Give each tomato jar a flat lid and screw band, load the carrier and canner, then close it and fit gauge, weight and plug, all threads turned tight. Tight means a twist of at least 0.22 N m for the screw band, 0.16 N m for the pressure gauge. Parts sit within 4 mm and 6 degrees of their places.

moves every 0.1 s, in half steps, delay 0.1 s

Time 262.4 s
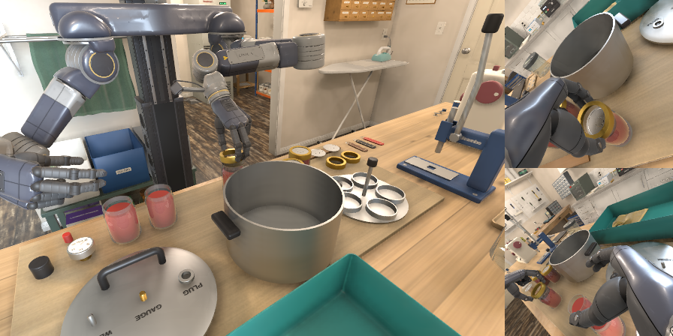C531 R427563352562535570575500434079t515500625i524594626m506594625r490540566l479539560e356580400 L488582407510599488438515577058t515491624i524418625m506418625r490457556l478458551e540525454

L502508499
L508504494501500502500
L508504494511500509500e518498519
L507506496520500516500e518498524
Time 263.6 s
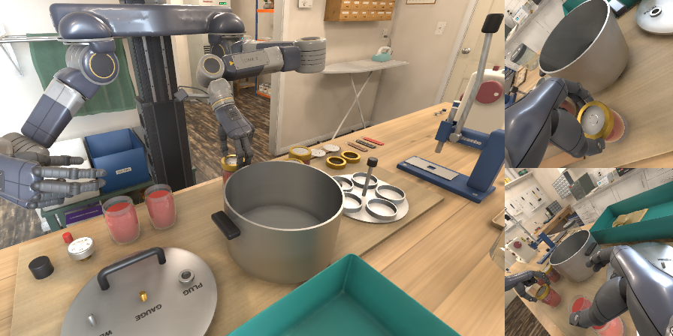C531 R427563352562535570575500434079t515500625i524594626m506594625r490540566l479539560e356580400 L489587406500600500437500578058t514491624i524418625m506418625r490457556l478458551e544528459

L501506502500546500500t502472496i499514499m500514497e526494545
L501510502500592500500t502470495i499515498
L502510506500604500500t503470495e548496608
L502512506503600501500m500514497e531486590
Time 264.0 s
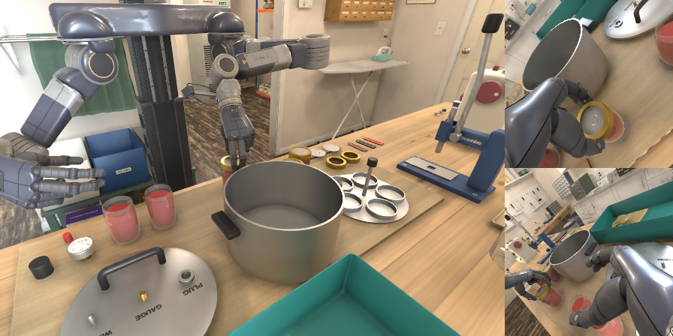C531 R427563353562535570575499434079t515500625i524594626m506594625r490540566l479539560e356580400 L489587405500600500484500599057t514490624i524418625m506418625r490457556l478458551e552527474

L501514504503590501500e517474565
L501512504501578502500e511486545
L501512504500570500500
L502512506500570500500
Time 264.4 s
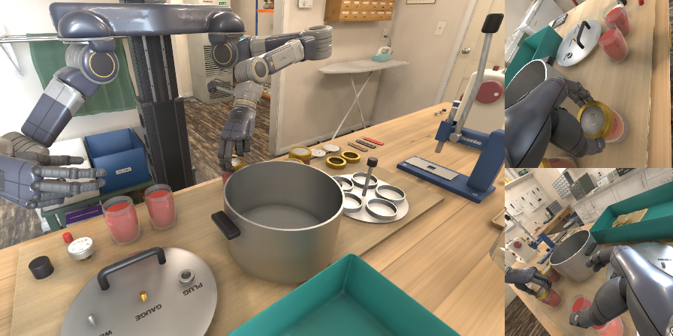C531 R427563352562535570575499434079t515500625i524594626m506594625r490540566l479539560e356580400 L489587405500600500543500590057t515490624i524418625m506419625r490457556l478458551e555523485

Re500502500 L502512506501572502500e502540499
L502512506503574501500e500550486
L500512507502578499500e492554467
L500512507502592499500e484556448
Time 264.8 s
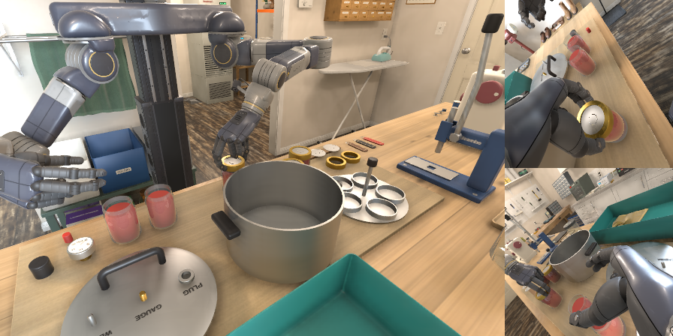C531 R427563352562535570575499434079t515500625i524594626m506594625r490540566l479539560e356580400 L489587405500600499584500554057t515490624i524418625m506419625r490457556l478458551e554532482

L502512506503604501500e473542424
L502512506503610501500e462524407
L502510506502614499500e453514404
L502506506502614499500e443500401
